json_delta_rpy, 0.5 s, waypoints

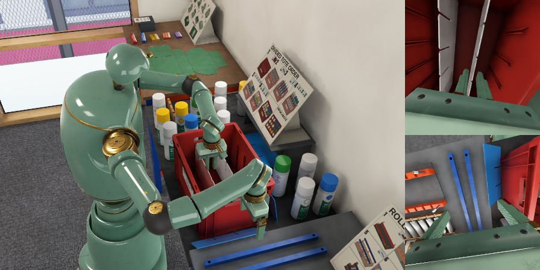R 467 -486 300, 2 -1 -100, -13 99 -1, 110. L 412 -127 202, 0 2 -100, -100 -9 0, 19. Base. Camera 174 -1177 1264, 15 75 -64, 98 -18 1

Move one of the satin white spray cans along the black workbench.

{"right": {"position": {"x": -0.1, "y": -0.1, "z": -0.2}}, "left": {"position": {"x": 37.1, "y": 102.4, "z": 49.4}, "rotation": {"roll": 8.4, "pitch": -0.5, "yaw": -14.5}, "grip": 0.41}, "base": {"forward": 0.0, "left": -0.1, "turn_left": 0.0}}
